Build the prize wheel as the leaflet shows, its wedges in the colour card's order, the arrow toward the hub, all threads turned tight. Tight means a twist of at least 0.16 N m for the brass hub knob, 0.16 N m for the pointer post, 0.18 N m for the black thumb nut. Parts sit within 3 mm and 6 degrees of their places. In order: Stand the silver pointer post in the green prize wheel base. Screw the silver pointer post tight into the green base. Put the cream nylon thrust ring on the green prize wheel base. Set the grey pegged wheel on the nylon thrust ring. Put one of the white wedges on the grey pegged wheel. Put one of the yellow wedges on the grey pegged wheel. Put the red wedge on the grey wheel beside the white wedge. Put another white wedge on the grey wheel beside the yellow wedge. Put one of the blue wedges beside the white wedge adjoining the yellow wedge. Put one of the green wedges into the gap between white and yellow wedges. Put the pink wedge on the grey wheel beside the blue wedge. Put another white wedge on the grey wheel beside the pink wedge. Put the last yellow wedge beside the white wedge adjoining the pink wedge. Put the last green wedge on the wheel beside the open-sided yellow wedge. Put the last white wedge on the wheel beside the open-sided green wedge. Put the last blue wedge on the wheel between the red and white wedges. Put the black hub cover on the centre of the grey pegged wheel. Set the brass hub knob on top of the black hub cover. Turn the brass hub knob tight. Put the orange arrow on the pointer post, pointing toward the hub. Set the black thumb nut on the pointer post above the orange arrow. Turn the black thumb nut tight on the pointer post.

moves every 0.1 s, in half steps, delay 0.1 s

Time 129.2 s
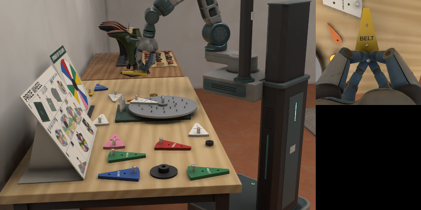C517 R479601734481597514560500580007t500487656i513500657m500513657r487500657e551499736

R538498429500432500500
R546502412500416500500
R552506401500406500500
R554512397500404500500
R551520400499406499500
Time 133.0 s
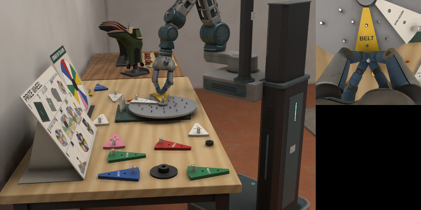C517 R500620693485598487427498568007t500487656i513500657m500513657r487500657e548500726

Ri479501488r521501488
Ri479501488r521501487
Ri479502488r521501487
Rt500505498i489501495m500488494r511501495
Rt500499500i500500499m500501500r500500501
Rt500498500i502500500m500502500r498500500
Rt500496500i504500500m500504500r496500500
Rt500494500i506500500m500507499r493500499
Rt500494500i506500499r493500499
Rt500496501i504500500m500504500r496500500
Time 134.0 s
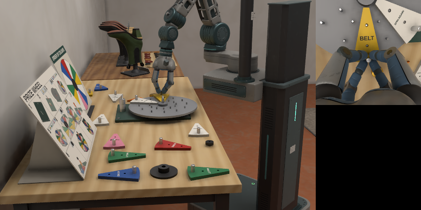C517 R500620693485598487427498568015t500483657i517500658m500517658r483500658e548500726

hold
R500492500
R500476500
R499456496502500496500
R499438490506500492500
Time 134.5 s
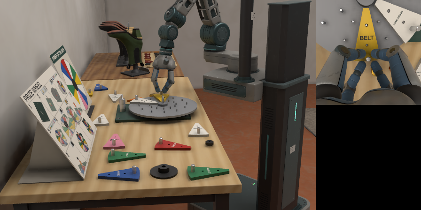C517 R500618693485598487427498568024t500479658i521500658m500521658r479500658e549499727

R494438473510500490500
R492450450512500489500
R488468432510500488500
R487488422510500488500
R489500430509500489500
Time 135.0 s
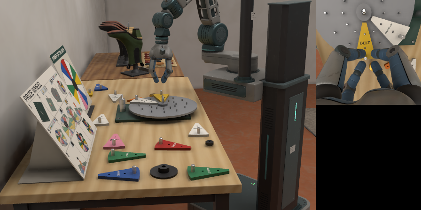C517 R498604684494600494427499568024t500479658i521500658m500521658r479500658e549498724

R493506446507500493500
R495506469504500496500
R498504486
hold
hold
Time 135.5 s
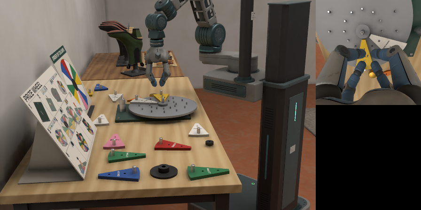C517 R496605672500600500427500568024t500479658i521500658m500521658r479500658e542501712

hold
B500500503
B501500511
B501500524
B502500538
